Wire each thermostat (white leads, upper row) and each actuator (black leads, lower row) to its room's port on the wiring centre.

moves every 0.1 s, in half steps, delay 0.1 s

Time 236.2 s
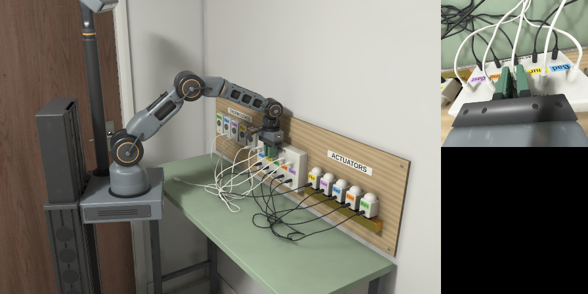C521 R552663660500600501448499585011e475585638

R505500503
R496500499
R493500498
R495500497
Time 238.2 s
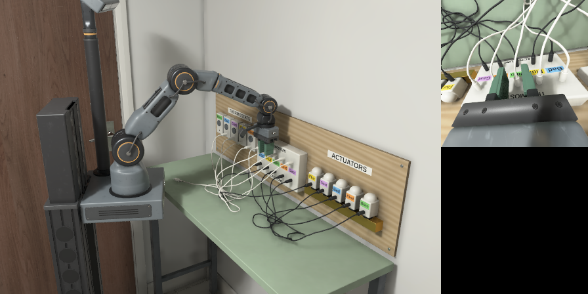C521 R543655655502600501446500584026e463573634

R393518524500444502500
R394542547499430502500
R400548553498428500500
R405552556500428500500
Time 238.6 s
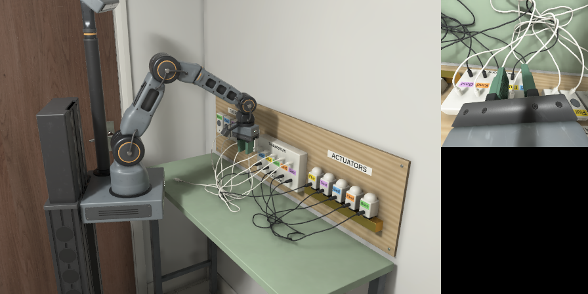C521 R524658659501600502421500562026e453567634

R405552556500428502500
R405552556500428502500
R407550556500428502500
R404550554500428502500
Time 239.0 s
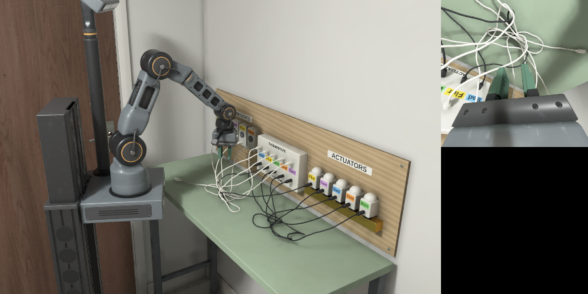C521 R504669671500600502401500514026e447565638

R404552554500428502500
R405552556502428500500
R407552556502428500500
R407550556500430502500
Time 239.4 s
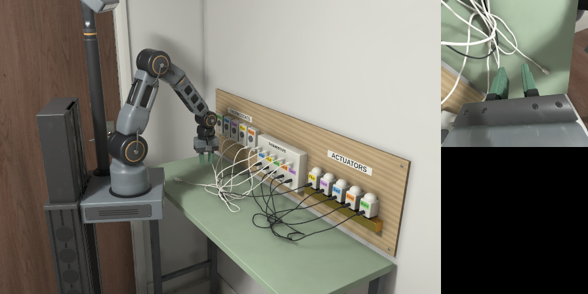C521 R482681683499600502410500456026e443566646

R408550553500432502500
R419544549500438502500
R433536539500448500500
R453526528502464500500
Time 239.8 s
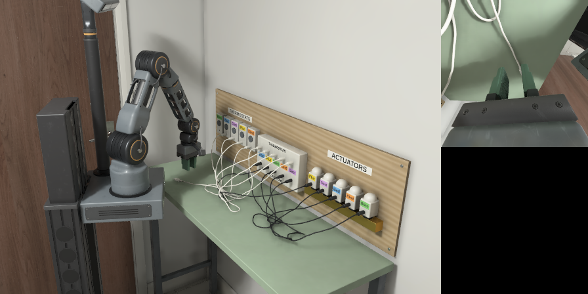C521 R464691694497600500440499420026e440570656

R471516517502478501500
R486508510500490502500
hold
hold
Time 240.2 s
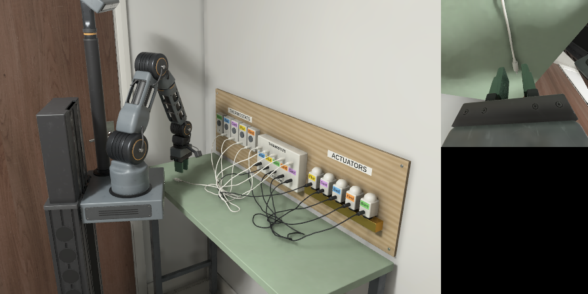C521 R459694697497600501452499412026e439571659

hold
hold
R502518500
R502538500500502500500
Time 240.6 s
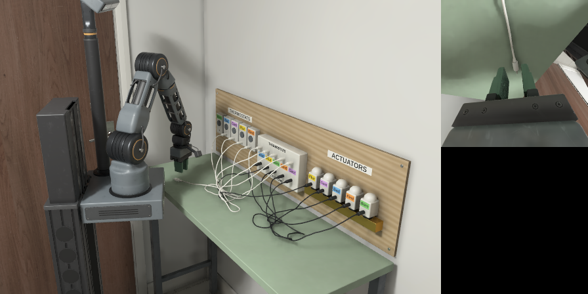C521 R459695697497600501452499412026e440571660

R502554500500504500500
R500554500
R498544500
R498530500
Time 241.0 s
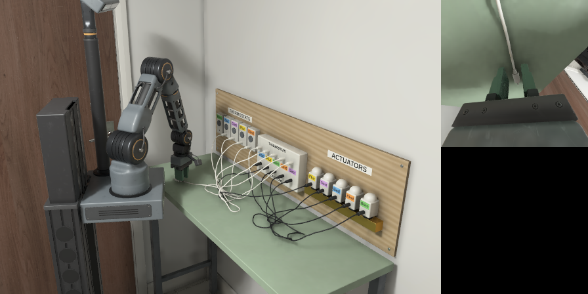C521 R459705697497600501451499413026e444578667

R500516500
hold
hold
hold
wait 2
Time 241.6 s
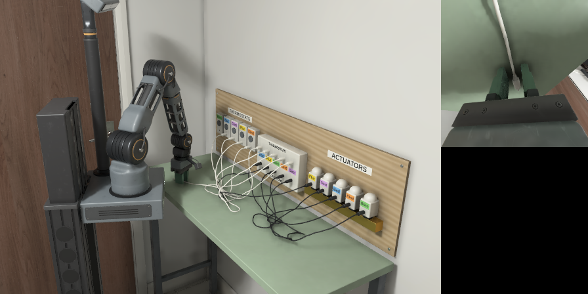C521 R459707697497600501451499413026e445579668

hold
R500500500500500500473
hold
hold
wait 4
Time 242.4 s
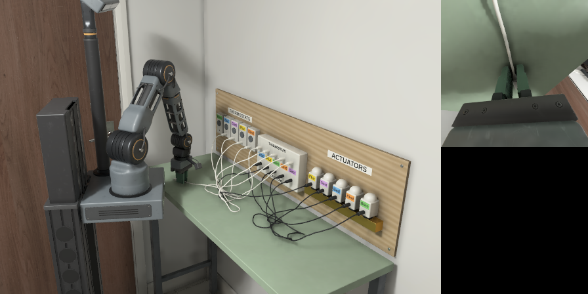C521 R459707697497600501451499413012e445579668

hold
R500488500
R502466500
R502440500500502500500
R502416501500504500500
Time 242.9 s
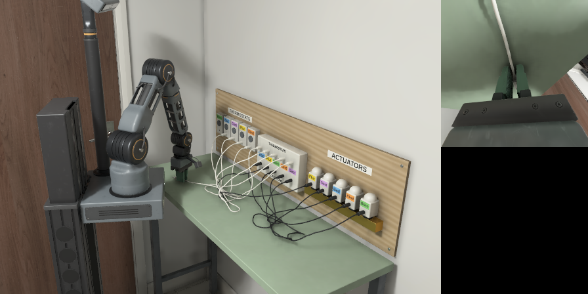C521 R459703697497600501451499413011e442575664

R507406513500518500500
R512410532500538500500
R517428551500554500500
R517452562498564500500
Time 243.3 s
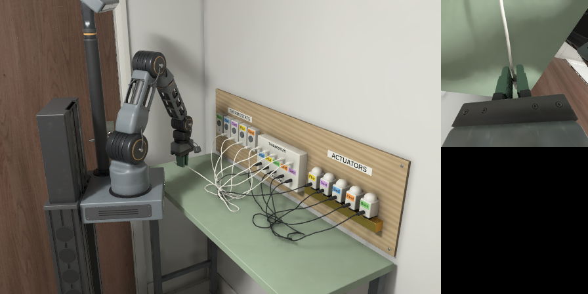C521 R461685701497600502435500424011e437568655

R518468564500570500500
R518476564500570500500
R518476564500570500500
R518474566500570500500
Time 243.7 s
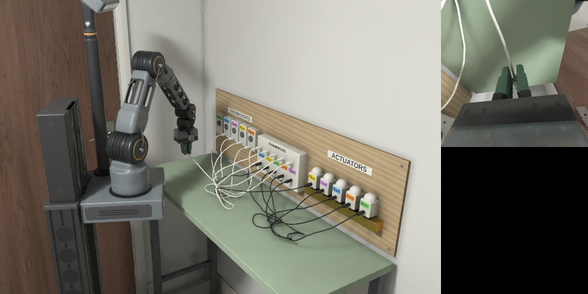C521 R464678713499600502409499458011e437569658

R518474564502570500500
R518474564502572500500
R518474564500572500500
R518474564500570500500
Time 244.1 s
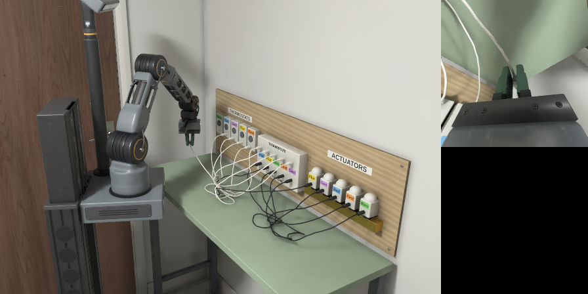C521 R468673727500600502400500508011e439573664

R518474564500570500500
R517472562502570500500
R520476565502570500500
R525482568500570500500
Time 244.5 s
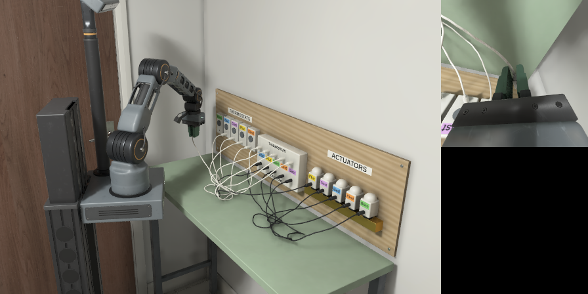C521 R472667742502600501420500561011e441581672

R534500564500558500500
R546522555502536500500
R547532540502518500500
R535528526
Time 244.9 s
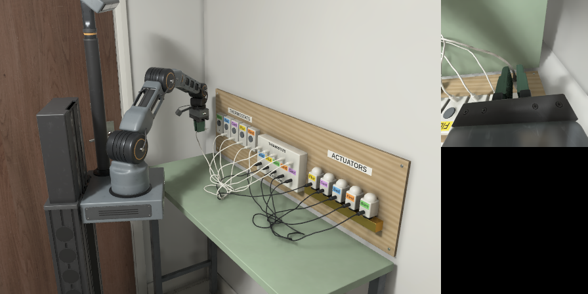C521 R479667753502600500445501583011e445590680

R520516514
R507506504
hold
hold
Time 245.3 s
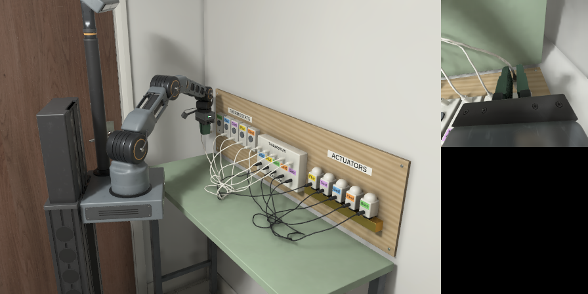C521 R484671757502600501447501585011e448597683

hold
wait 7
R516500508
R531500517
R534502521
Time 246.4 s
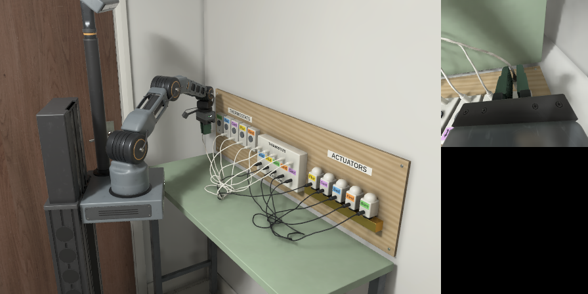C521 R486671758502600501447501585011e449598684

R525500517
R515500509503502495500
R510500506504502493500
R505500505506500490500
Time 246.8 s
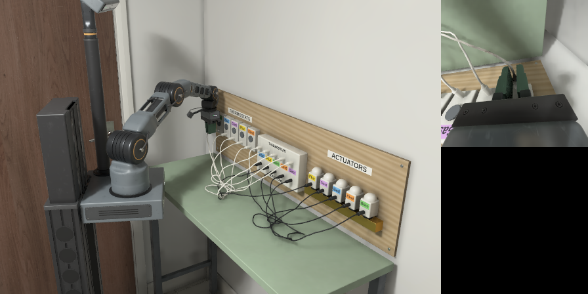C521 R491672761504600502448501585011e451604686

R505500505508500490500
R507498504507500488500
R508498506507498488500
R510496508507500488500
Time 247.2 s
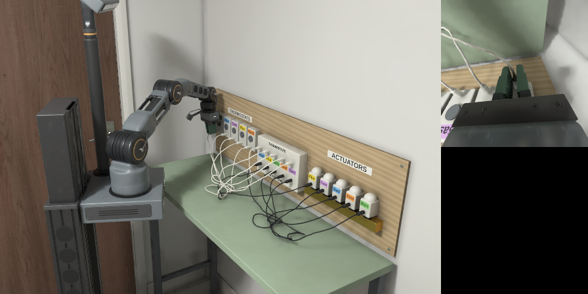C521 R492672761511599505448501585011e450602685

R510496508508500490500
R517496510506500492500
R522496513
R519498512503500495500
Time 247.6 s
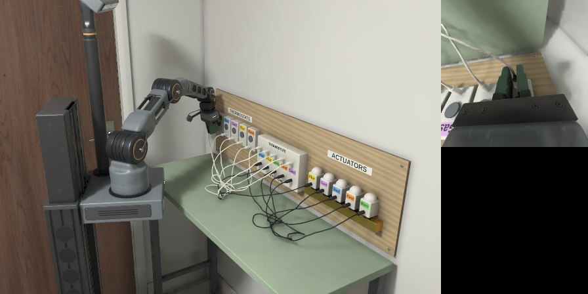C521 R493672762516598508448501585011e450600685

hold
hold
R502498501
R495498497
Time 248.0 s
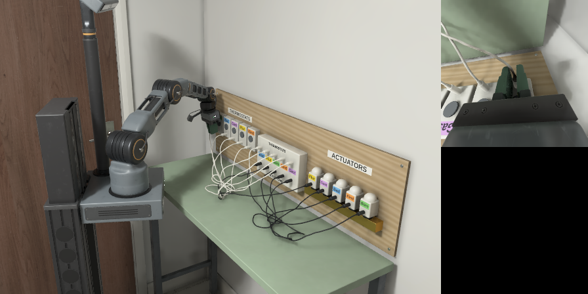C521 R493672763516598508448501585011e450601685

R493498496
R495498495500500500500
hold
hold
R495498497498500500515
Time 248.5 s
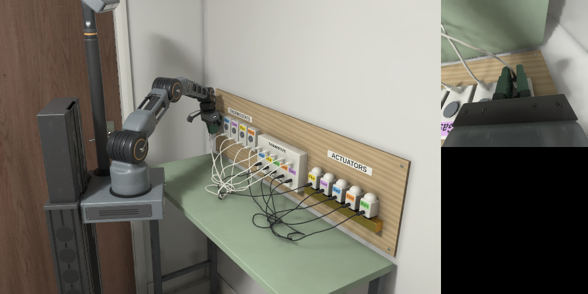C521 R493672763517598510448501585011e449599684

hold
hold
hold
hold
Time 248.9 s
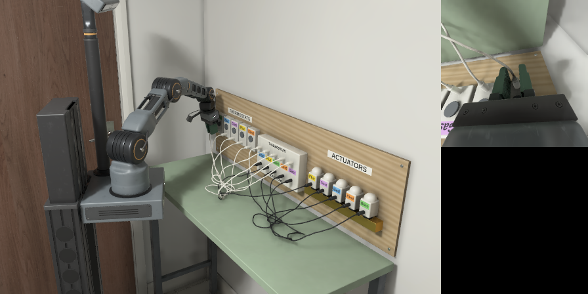C521 R493672763517598509447501585024e449599685

R501502498
R494490493
R483472488
R461454477
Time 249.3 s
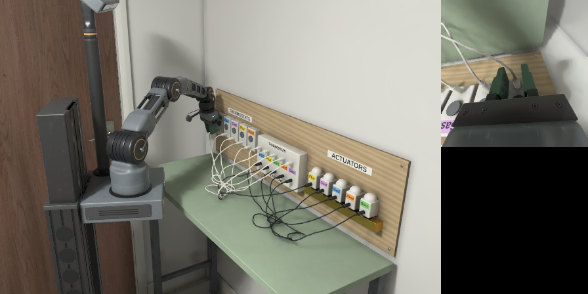C521 R492671762517598509448501585026e449598684

R440444463
R423432453
R417420448
R422420451
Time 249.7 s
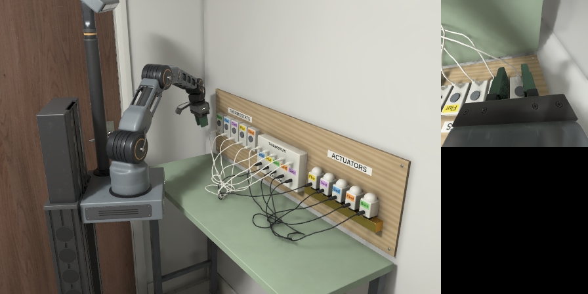C521 R479658754517598509447501585026e442584676

R432426459
R449442469
R466460479
R483478488
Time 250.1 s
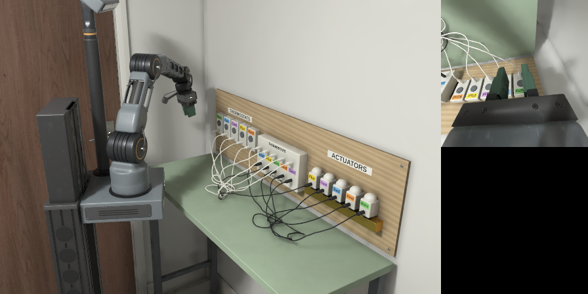C521 R466644746517598509447501585026e433572665

R493492496500500502500
hold
R500500500
hold
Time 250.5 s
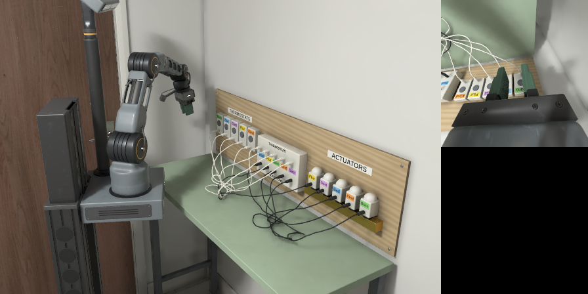C521 R465643745517598510447501585026e432571662

hold
hold
hold
hold
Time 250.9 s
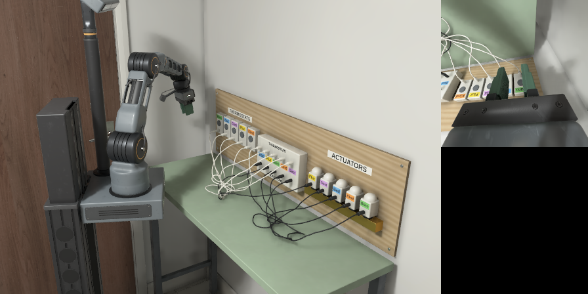C521 R465642745517598510447501585026e432571662

hold
hold
hold
hold
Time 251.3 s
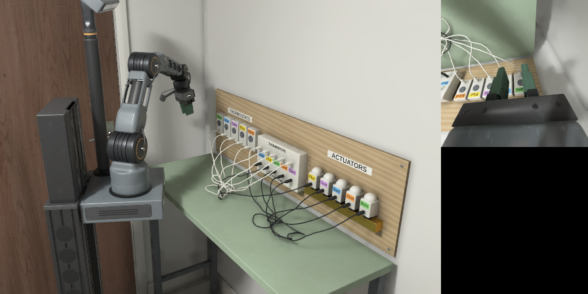C521 R465642745517598510447501585026e432571662

done
